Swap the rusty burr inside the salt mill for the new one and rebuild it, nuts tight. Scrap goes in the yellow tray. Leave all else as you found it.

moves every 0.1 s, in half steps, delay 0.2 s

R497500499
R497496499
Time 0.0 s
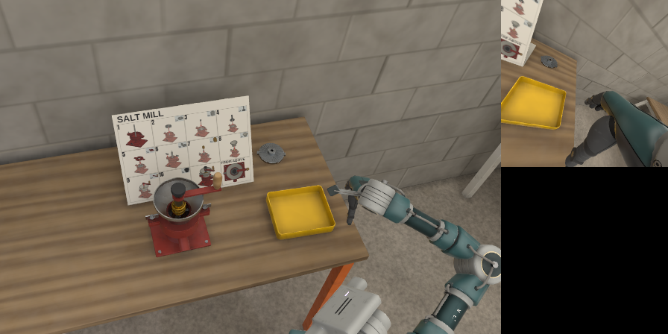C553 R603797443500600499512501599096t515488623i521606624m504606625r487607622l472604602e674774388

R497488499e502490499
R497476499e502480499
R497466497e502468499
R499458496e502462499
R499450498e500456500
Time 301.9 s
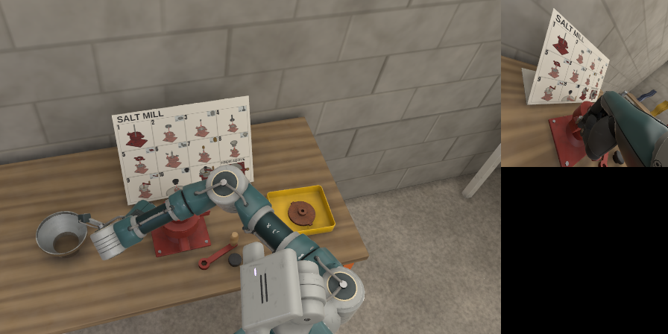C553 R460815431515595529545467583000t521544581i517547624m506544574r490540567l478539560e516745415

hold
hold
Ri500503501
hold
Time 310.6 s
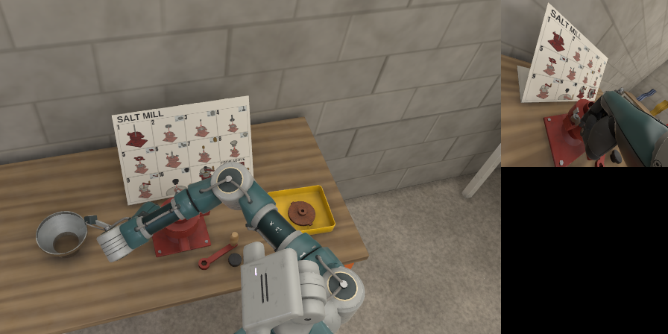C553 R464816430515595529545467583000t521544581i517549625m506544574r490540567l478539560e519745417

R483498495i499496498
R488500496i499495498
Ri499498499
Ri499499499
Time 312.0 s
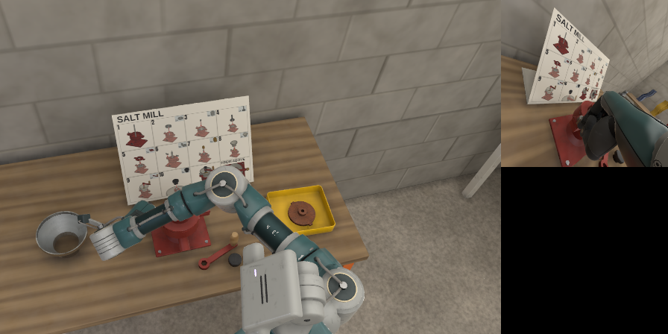C553 R460816431515595529545468583000t521544580i518545623m506544574r490540567l478539560e515745414

R491498512i498503501
R494498506
Ri497504501
Ri497505501
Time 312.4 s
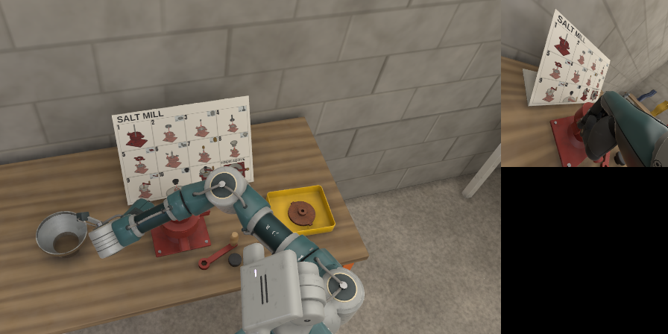C553 R459816432515595529545467583000t521544581i518545623m506544574r490540567l478539560e515745414

Ri497505501
R499498504
R499498509
R499498509
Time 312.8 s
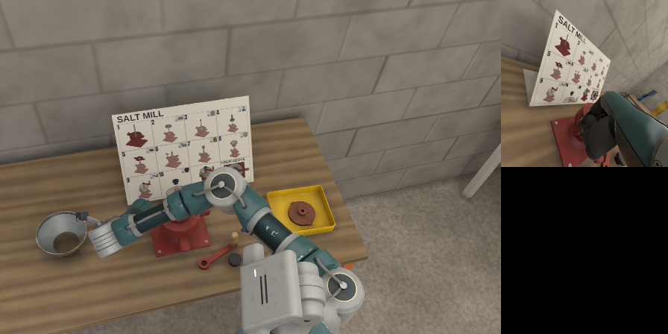C553 R459816433515595529545467583000t521544581i518546624m506544574r490540567l478539560e515745414

hold
hold
R502498495
R502498489i497507501
R505496485i496507501
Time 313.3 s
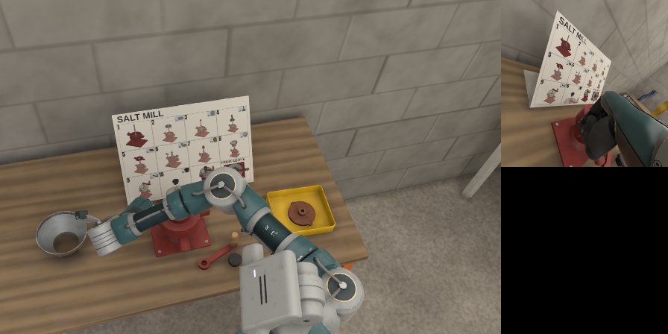C553 R458816434515595529545468583000t521544581i518545623m506544574r490540567l478539560e515745414

R507492485i496507501
R507478489i499504501
R507464491500498500500i500501501
R529462481500488500500
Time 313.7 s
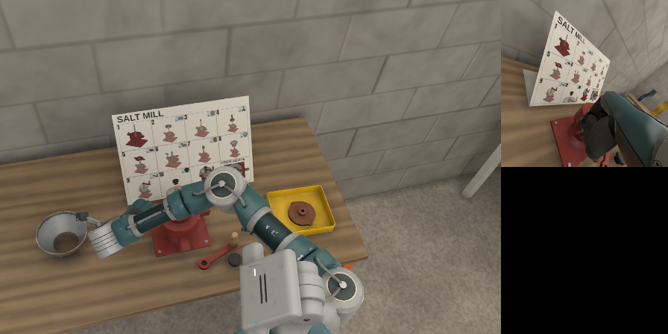C553 R459815431515595529545467583000t521544581i517548625m506544574r490540567l478539560e515744414

R556470468500478500500i500499500e549458536
R579478464500470500500i500499500
R585484470500464500500
R589492488499464498500
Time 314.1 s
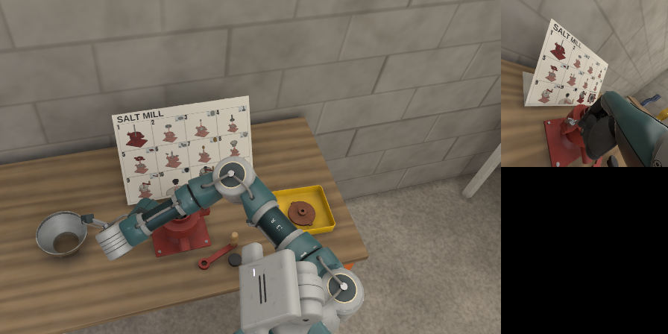C553 R465808428512595530538467587000t521544581i517549625m506544574r490540567l478539560e521739418

R589496511499464498500
R583498532499464498500e604466538
R577498545500464500500e615464532
R561498559500464500500e619470524
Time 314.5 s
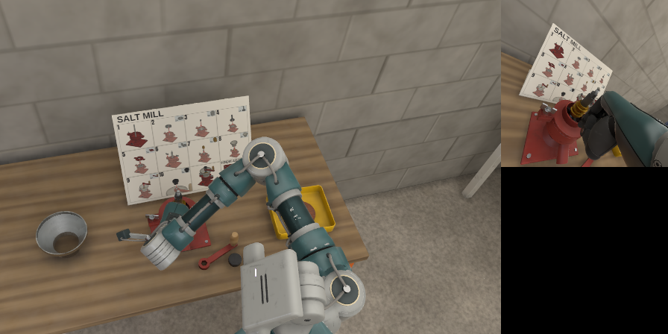C553 R485806427503595533511467594000t521544581i517547624m506544574r490540567l478539560e544730430

R543500570500464500500e628494521
R526498576500466500500e626518515
R518502570500472500500e613536509
R509508545502482499500e572538505
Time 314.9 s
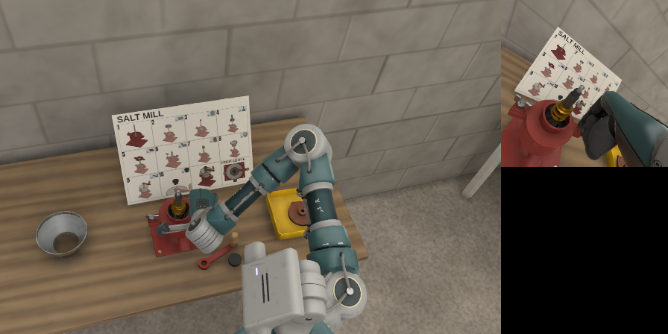C553 R496806441495595532487468594000t521544581i517547624m506544574r490540567l478539560e570728434

R503516520502490499500e535532503
R499512503
hold
hold
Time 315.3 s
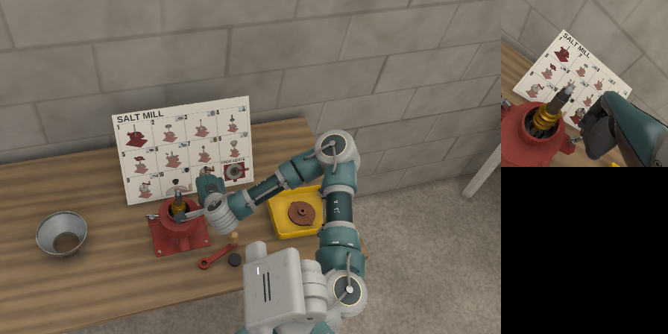C553 R498808449492595531476468591000t521544581i517547624m506544574r490540567l478539560e579733435

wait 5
R499498498
hold
R500498500
hold
hold
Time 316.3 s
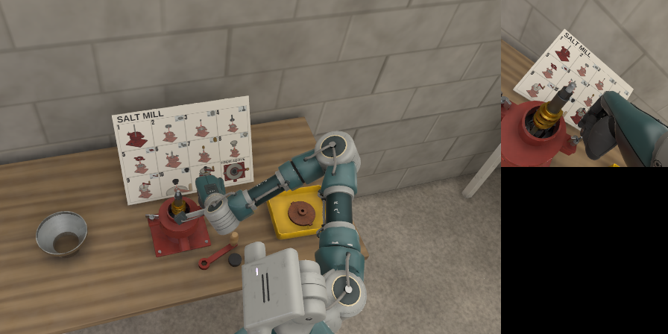C553 R498808449491595531475467591000t521544581i517547624m506544574r490540567l478539560e579733435

hold
R499510498
R499522498
R499528498
R501524497e501526502
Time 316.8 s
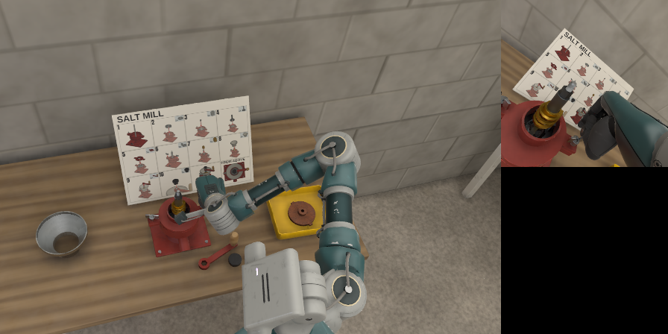C553 R498811450491595531475467591000t521544581i517547624m506544574r490540567l478539560e579735435

R513514500e519528500
R523504507e533520497
R530498502
R529498492
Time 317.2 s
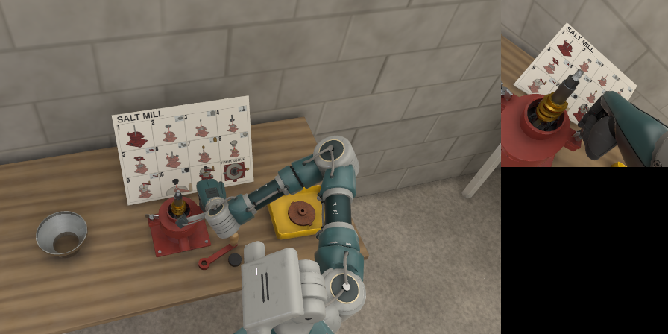C553 R499814450491595531475467591000t521544581i517547624m506544574r490540567l478539560e580739435

R525500481
R518502473
R510500467
R501500466
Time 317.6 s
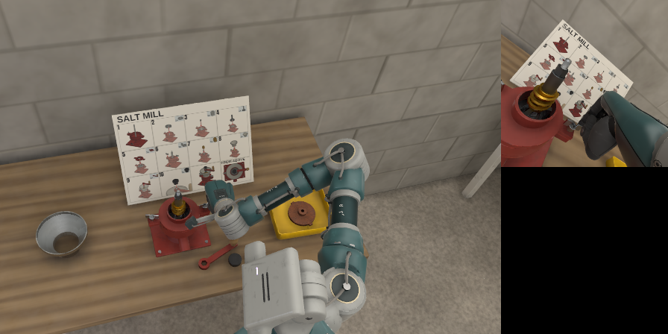C553 R505814449491594531475467591000t521544581i517549625m506544574r490540567l478539560e586740434

R489498468i501497499
R477498472i501496499
R470500481e463500504
R467500490e465498504
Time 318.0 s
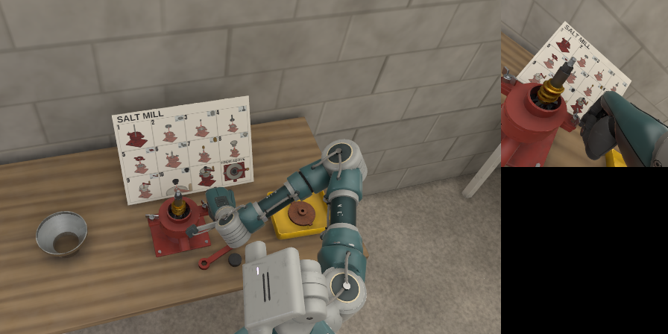C553 R505814443491595532476467591000t521544581i517549625m506544574r490540567l478539560e585741435

R468498505i500498499e471496502
R471498514
R478498522
R488498527i500502501
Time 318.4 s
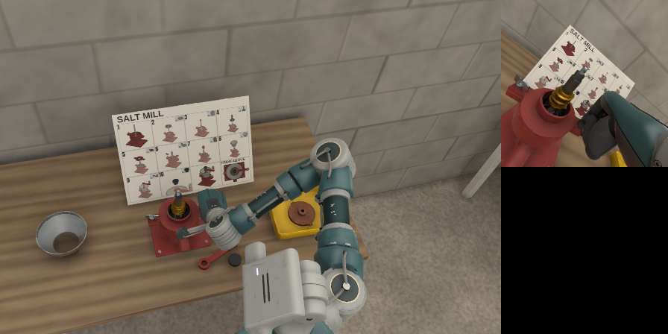C553 R498814443491595531475467591000t521544581i518544623m506544574r490540567l478539560e578741435

R500498530i499503501
R510498528
R520498521i499506502
R528498514i498507503
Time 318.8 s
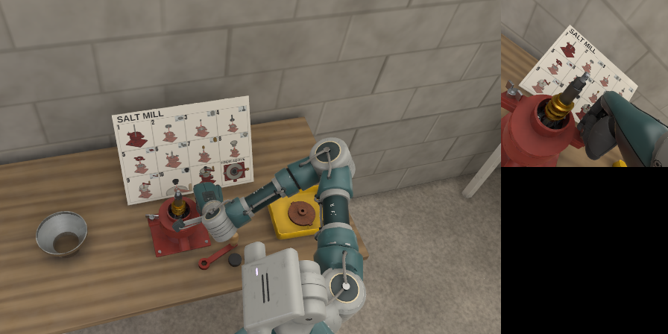C553 R497814448491595531475468591000t521544581i518541622m506544574r490540567l478539560e578741435

R533500503i498507503e530492496
R534500494e530492496
R528500482i499503501
R522500473i499502500
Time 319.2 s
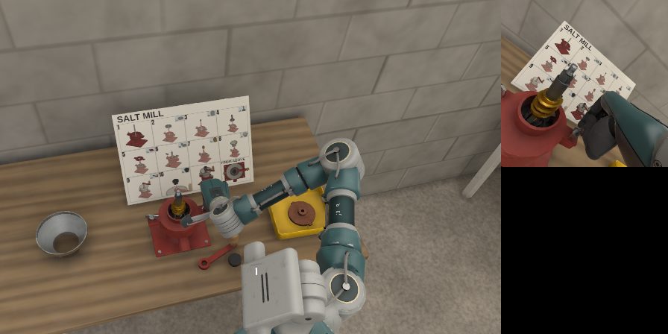C553 R502814451491594531475467591000t521544581i517549625m506544574r490540567l478539560e585740435

R512500466i500501500
R501500466i500498499
R487500469
R477500472i501494498
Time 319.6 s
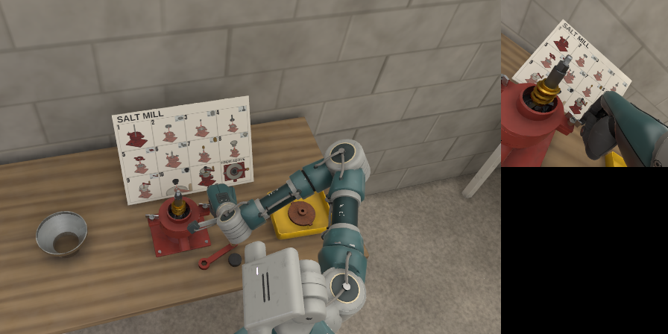C553 R506814446491594532476467591000t521544581i516555626m506544574r490540567l478539560e587740434

R470498481
R467498490500500500500i501494498
R466498501i501495498
R468498511i499503501e477496502
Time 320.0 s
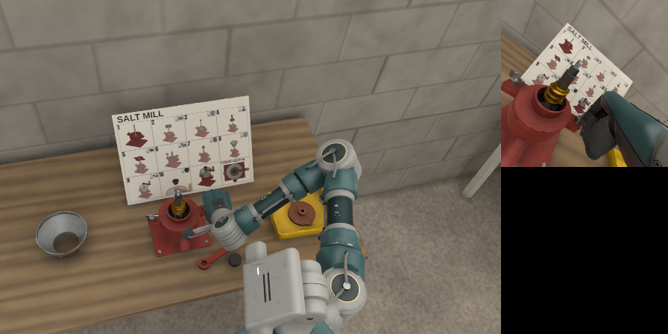C553 R502814442492595531476467591000t521544581i517551625m506544574r490540567l478539560e582742435

R476498523i500498500e487492500
R489498529i499502501
R500498530i500499499
R510498528i500499499
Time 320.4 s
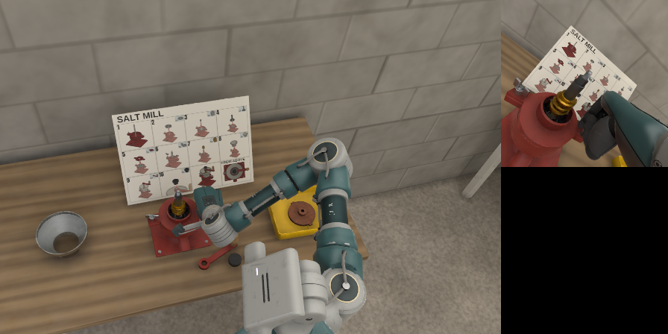C553 R496815446492595531475468591000t521544581i518544623m506544574r490540567l478539560e577741436

R521498522
R529498515
R533498503i500500501
R533500493
